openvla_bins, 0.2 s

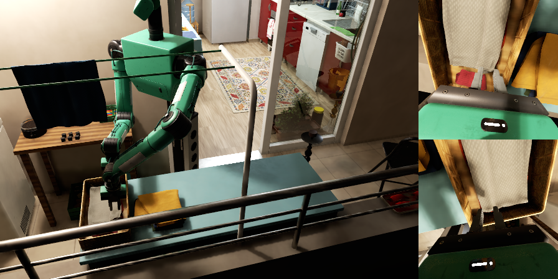R -496 200 1647, -11 83 55, -97 4 -26, 24. L -443 319 1484, -10 83 55, 97 -5 25, 24. Base. Camera 2013, 1 -82 -58

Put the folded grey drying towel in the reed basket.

123 122 123 127 127 129 55 124 123 123 127 127 129 55 128 128 128
